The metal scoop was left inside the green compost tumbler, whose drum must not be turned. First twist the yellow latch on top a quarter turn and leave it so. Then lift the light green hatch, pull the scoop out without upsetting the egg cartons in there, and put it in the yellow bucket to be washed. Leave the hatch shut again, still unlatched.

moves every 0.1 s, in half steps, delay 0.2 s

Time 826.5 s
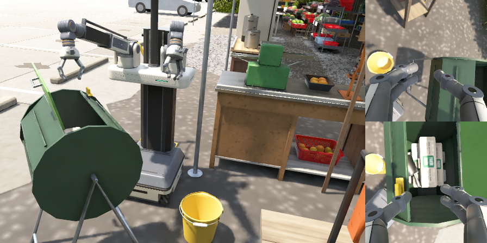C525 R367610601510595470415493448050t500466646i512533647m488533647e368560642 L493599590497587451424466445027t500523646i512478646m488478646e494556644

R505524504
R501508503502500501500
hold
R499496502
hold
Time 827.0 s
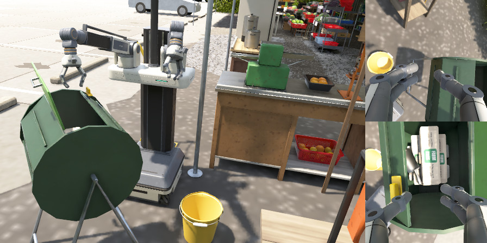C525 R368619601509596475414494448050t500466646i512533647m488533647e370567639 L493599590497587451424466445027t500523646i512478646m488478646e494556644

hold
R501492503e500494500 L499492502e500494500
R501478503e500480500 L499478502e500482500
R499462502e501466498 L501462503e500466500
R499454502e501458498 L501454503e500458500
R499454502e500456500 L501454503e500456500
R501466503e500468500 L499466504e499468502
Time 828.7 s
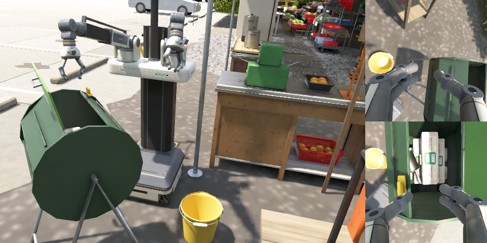C525 R368608601509596475419492442044t500469646i512530647m488530647e370556639 L493589590497587451424466445027t500523646i512478646m488478646e494546644

R499498502491392526500t500505500i500495500m500495500
R499496502491390526500t500505500i500495500m500495500
R499496504488390528500t500505500i500495500m500495500
R499496502488390528500t500505500i500495500m500495500
R501498503490392528500t500505500i500495500m500495500
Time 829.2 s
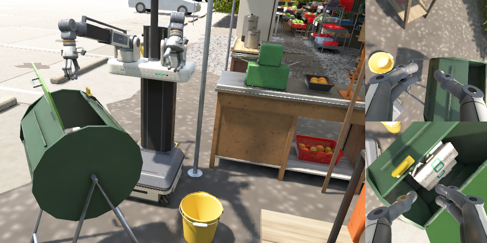C525 R368608601509597476493476403030t500476646i512523647m488524647e370556639 L493589590497587451424466445027t500523646i512478646m488478646e494546644

R501498503491392526500t500505500i500495500m500495500
R501496503491390526500t500505500i500495500m500495500
R499496502490390528500t500505500i500495500m500494500
R501496503490390528500t500505500i500495500m500494500
R501498503489394526500t500501500i500499500m500499500
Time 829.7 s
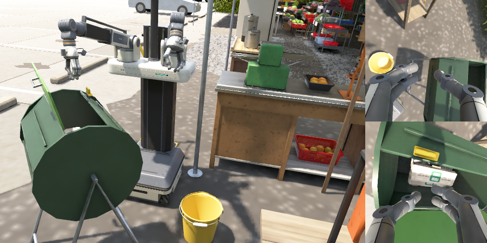C525 R368608601509597475580478444016t500483646i512516647m488516647e370556639 L493589590497587451424466445027t500523646i512478646m488478646e494546644

R499498502490406522500t500505499i500496499m500496499
R499502502493422519500t500501500i500499500m500499500
R499522497497442514500t500505499i500496499m500496499
R496546492501460509500t500507497i500494498m500494498
R496562488502468507500t500499500i500499500m500499500
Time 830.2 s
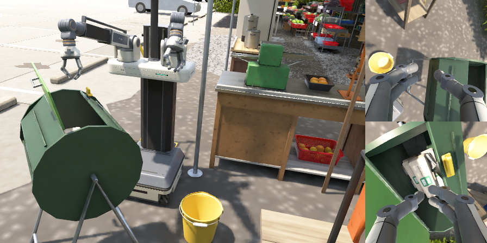C525 R368609601509596475596498527005t500489645i512511646m488511646e370557639 L493589590497587451424466445027t500523646i512478646m488478646e494546644

R494568487502466507500t500497501
R496572488502464507500t500496502
R496572488502466507500
R496574486502468507500
R498580487502470505500
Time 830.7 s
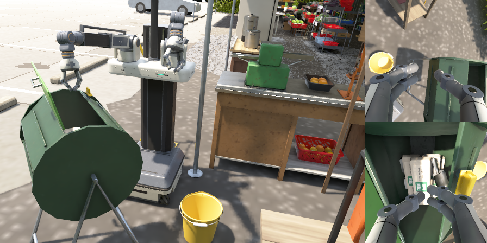C525 R367625598510598480582503557003t500489645i512509646m488509646e368570634 L493589590497587451424466445027t500523646i512478646m488478646e494546644

R500586489499478502500
R505588493499486497500
R506588494498494495500
R508586494498498495500
R510584497496500494500
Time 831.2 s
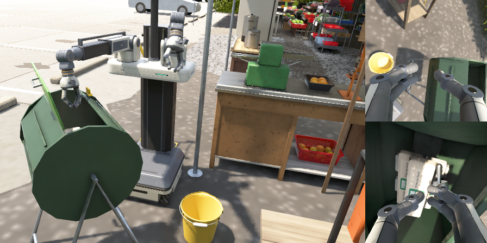C525 R367646594511598484567505574004t500489646i512510646m488509646e367588628 L493589590497587451424466445027t500523646i512478646m488478646e494546644

R513578498496500492500
R521566506500498487500
R529550513504496482500
R534536517507496481500
R534524518506496483500
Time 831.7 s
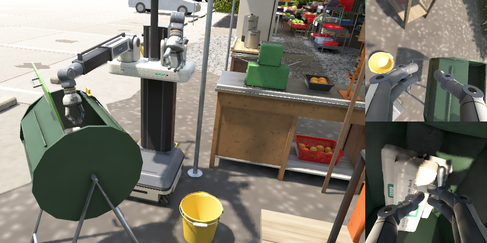C525 R370668593518597482566501575004t500489646i512510646m488509646e366607628 L493589590497587451424466445027t500523646i512478646m488478646e494546644

R528516516505496485500
R521510512504496489500
R513504507
R505500504
hold
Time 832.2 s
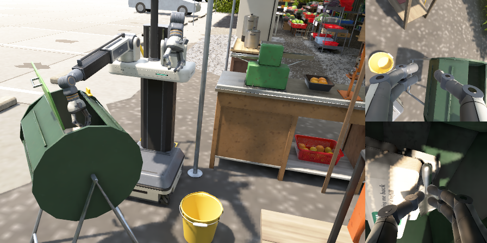C525 R378675597532594488562489578004t500489646i512510646m488509646e366614628 L493589590497587451424466445027t500523646i512478646m488478646e494546644

hold
R504508506501500498500t500495500i500505500m500506500
R509518510503498497500t500487500i500514500m500514500
R510524512t500485500i500516500m500516500
R507524511503500499500t500485500
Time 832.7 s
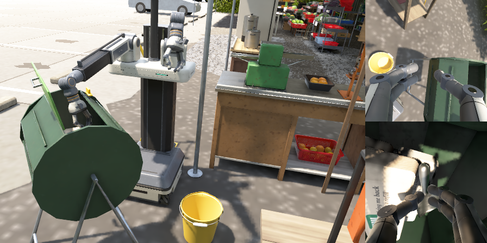C525 R379677598534594489562487578007t500487645i512512646m488512646e366615628 L493589590497587451424466445027t500523646i512478646m488478646e494545644

R495526502501502504500t500484501i500506500
R481524493499502510500t500483502
R471522487496504511500t500481503
R471516485496506511500t500483503
R471514485496506511500t500485503
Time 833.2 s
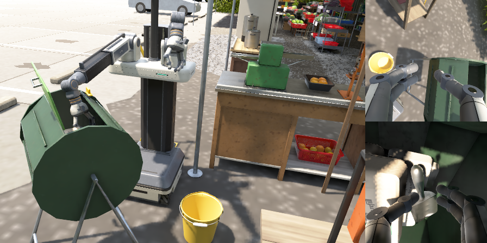C525 R379680598529595488562491578030t500478643i512526646m488526646e368618629 L493589591496587450424466445027t500523646i512478646m488478646e494546644

R474512484496504511500t500487503
R476510485495502509500t500490503
R481508487498502506500t500494502
R487506493499502502500t500497502
Rt500501501
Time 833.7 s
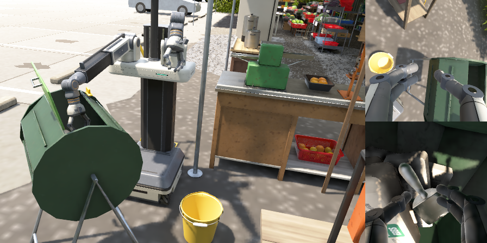C525 R373681595519596481565502576044t500464646i512526646m488526646e368618630 L493589591496587451424466445027t500523646i512478646m488478646e494546644

R497498501t500504500
Rt500505500
Rt500506499
Rt500506499
Rt500505499
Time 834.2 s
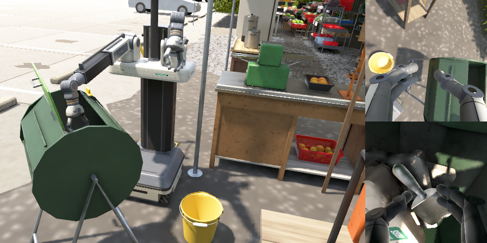C525 R371682594518597481566502575041t500468647i512526646m488526646e367619629 L493589590497587451424466445027t500523646i512478646m488478646e494545644

R499484502502500501500t500494499i500510500m500509500
R499464504504500499500t500484499i500518500m500517500
R490440503504500501500t500479499i500522500m500522500
R478422501502500507500
R475410499502500511500
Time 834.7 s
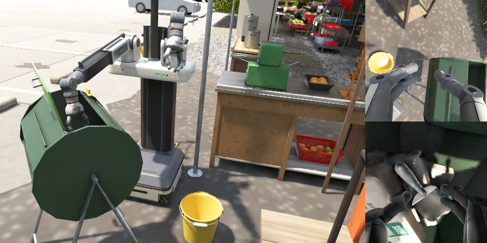C525 R371678594518597483566501575058t500462646i512537647m488536647e367616628 L493589590497587451424466445027t500523646i512478646m488478646e494545644

R477400500502500511500t500497500
R483400505503500510500m500501500
R488404509504502508500
R493414508504502508500
R494424506502500505500
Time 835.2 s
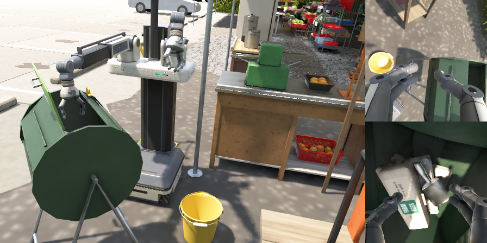C525 R365655594510598485566505575082t500450645i512549646m488549647e366597628 L493589590497587451424466445027t500523646i512478646m488478646e494545644

R496444505504524501500
R498470506506566494500
R501490503507600487500
R499498502507612486500
R499500502507614486500
